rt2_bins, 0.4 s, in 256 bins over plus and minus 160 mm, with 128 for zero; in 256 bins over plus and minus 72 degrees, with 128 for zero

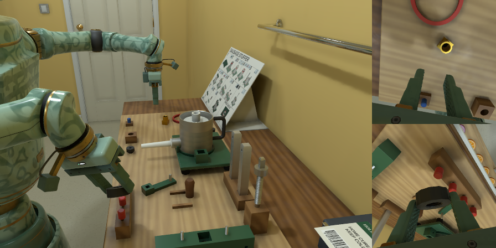R 406 -300 130, 41 21 -89, -85 44 -29, 46. L 520 299 114, -1 0 -100, -1 -100 0, 30. Base. Camera 472 -819 485, 14 91 -39, 99 -15 -1

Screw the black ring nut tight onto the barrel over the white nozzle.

0 126 178 127 89 140 167 172 128 128 128 128 128 128 185 128 128 128
